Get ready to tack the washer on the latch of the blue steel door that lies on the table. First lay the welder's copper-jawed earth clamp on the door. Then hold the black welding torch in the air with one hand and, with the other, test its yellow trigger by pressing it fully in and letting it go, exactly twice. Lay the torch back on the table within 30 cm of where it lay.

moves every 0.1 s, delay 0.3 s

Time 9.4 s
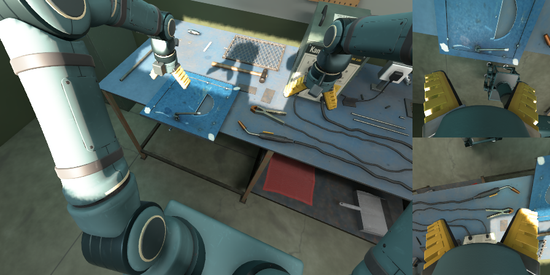C556 R579605353500600500408500540087e574524275 L470616386500600500592500460087e450525315

hold
R500503502500503501497
R501508505499507503490
R503517511498515506500
R504525516498523509483
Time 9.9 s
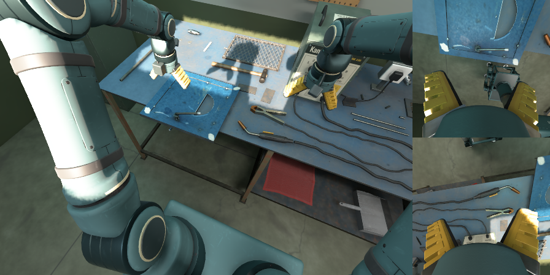C556 R579605353499600500409499542087e574524275 L470616386500600500592500460087e450525315

R505530520498528511500
R505533521497530512491
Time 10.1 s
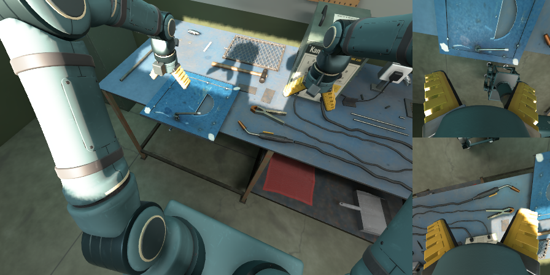C556 R580608355495600499414497551079e575527279 L470616386500600500592500460087e451525315

R505534521497531512500
R505534521497532512491
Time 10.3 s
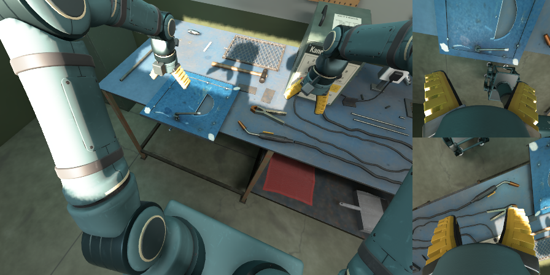C556 R581615359487599499426491567071e576532284 L470616386500600500592500460087e450525315

R505533521498531512500
R505533521498530512491
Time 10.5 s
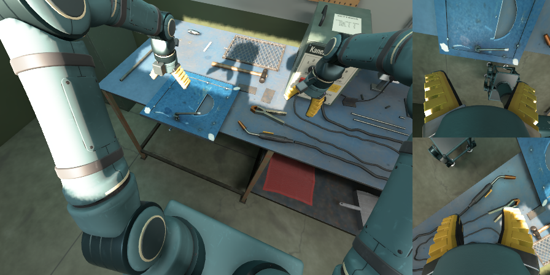C556 R582622364478598500444488582063e578538289 L470616386500600500592500460087e450525315

R505535522497532512500
R505533522497531512491
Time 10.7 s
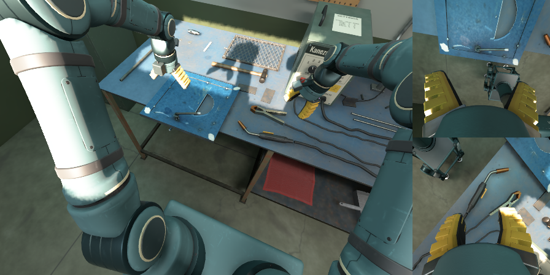C556 R583629368471596504465486593056e581544293 L470616386500600500592500460087e450525315

R505534522498531512500
R506533521498531512492
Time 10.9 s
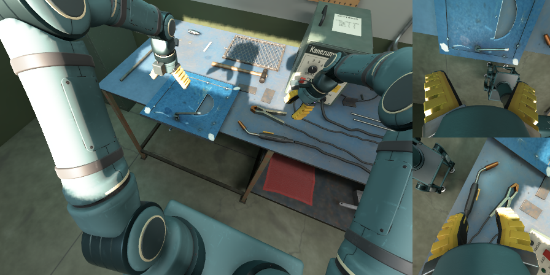C556 R584636373464593509488486598048e583551297 L470616386500600500592500460087e450525315

R505533521498531512500
R505531521498530511495
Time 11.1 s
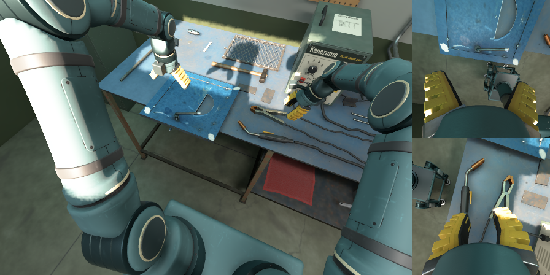C556 R585643378458590516512489599041e585558299 L470616386500600500592500460087e450525315

R504526517498524509500
R503518512499517506500
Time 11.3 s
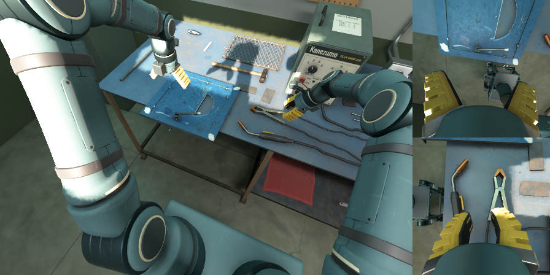C556 R586650382455586524536493593035e587564302 L470616386500600500592500460087e450525315

R501510507500510504500
hold
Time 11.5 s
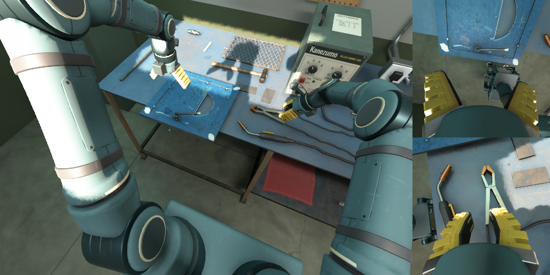C556 R587656386454583530553498585031e588570303 L470616386500600500592500460087e450525315

hold
hold
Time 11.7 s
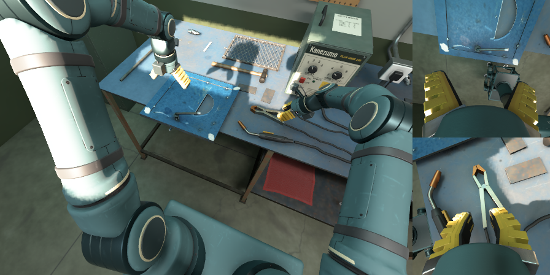C556 R587659388454582534560500580031e589572304 L470616386500600500592500460087e450525315

R499501500
R498506501
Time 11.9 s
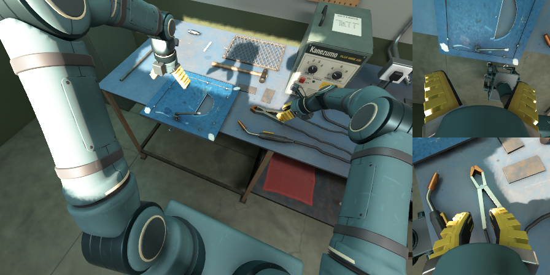C556 R587659388454582535560500580031e589573304 L470616386500600500592500460087e450525315

R497512502500501500500
R496519503500502500500
R496521504
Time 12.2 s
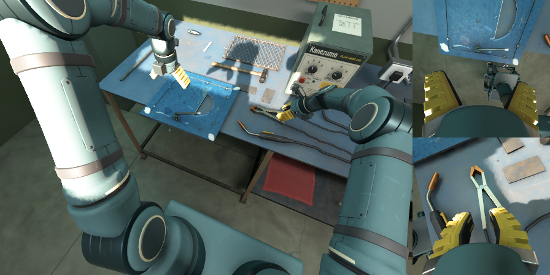C556 R587659388454582535560500580031e589573304 L470616386500600500592500460087e450525315

R497522502
R499518501
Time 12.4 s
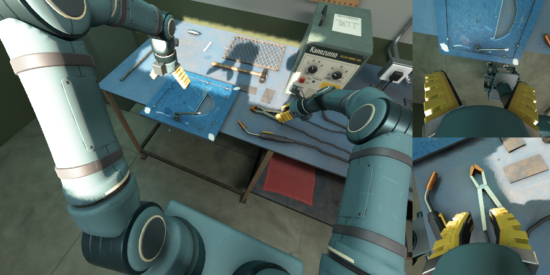C556 R586662388454582535561500579031e589576305 L470616386500600500592500460087e450525315

R500513500
R500509500
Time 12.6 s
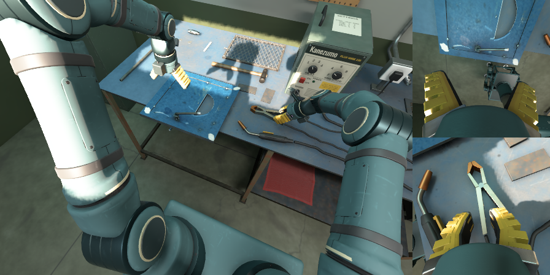C556 R586667389455582535561500579031e588580306 L470616386500600500592500460087e450525315

R500505500
hold
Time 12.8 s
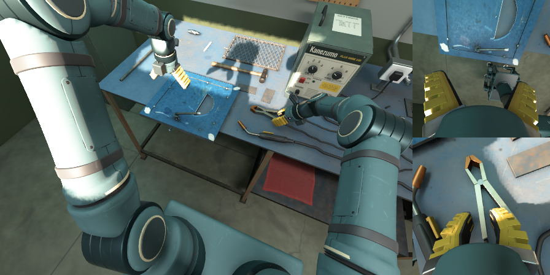C556 R585671389455582535561500579031e588582306 L470616386500600500592500460087e450525315

hold
R501502500499501500469
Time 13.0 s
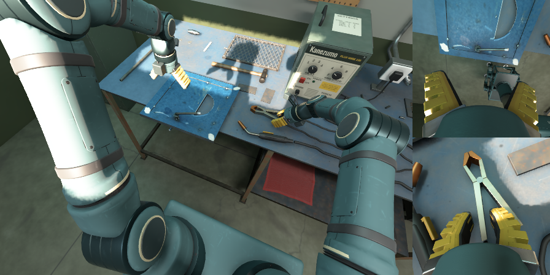C556 R585672389455582536561500579032e589583306 L470616386500600500592500460087e450525315

hold
hold
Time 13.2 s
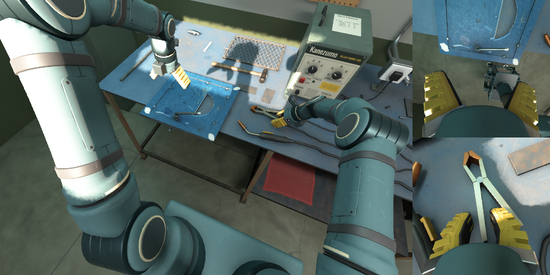C556 R585672389455582536561500579032e589583306 L470616386500600500592500460087e451525315

hold
hold
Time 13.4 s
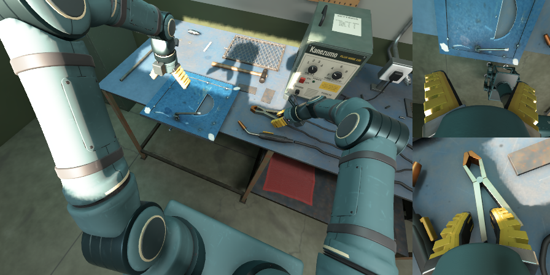C556 R585672389455582536562500579031e589583306 L471616386500600500592500460087e451525315

hold
hold
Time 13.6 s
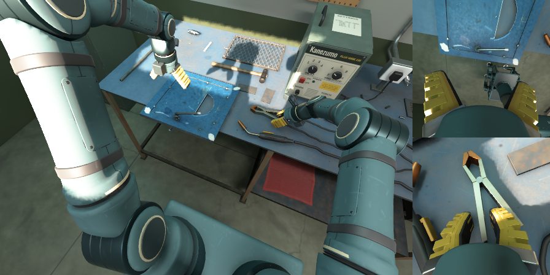C556 R586672389455582536562500578019e589583306 L470616386500600500592500460087e451525315

hold
hold
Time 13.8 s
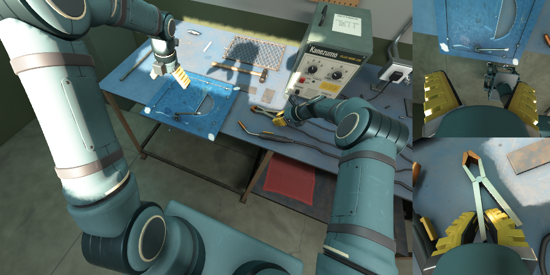C556 R586672389455582536562500578008e589583306 L470616386500600500592500460087e451525315

hold
R499499500
